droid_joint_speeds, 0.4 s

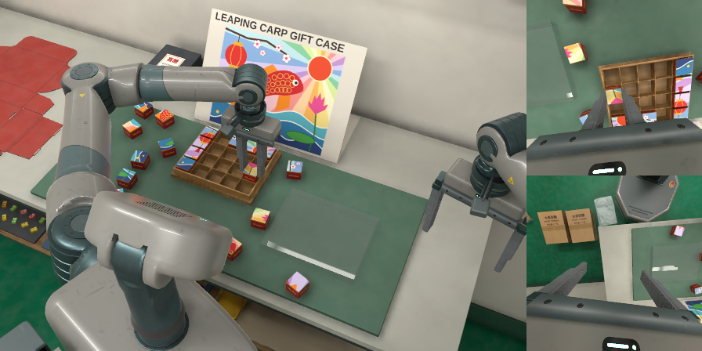R joints 104 35 -84 102 -76 101 -118, 579 -160 1051, -1 0 -100, -12 99 0, 128. L joints 81 61 -81 111 86 -93 70, 550 361 865, 0 0 -100, -34 94 0, 35. Torso joints 630. Base. Camera -91 -339 1921, 46 47 -75, 71 -70 -1

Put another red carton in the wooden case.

[0.00, 0.00, 0.00, 0.00, 0.00, 0.00, 0.00, 0.00, -0.02, 0.00, 0.00, -0.01, -0.01, 0.01, 0.00, 0.61, 0.000, 0.000, 0.000, 0.000]
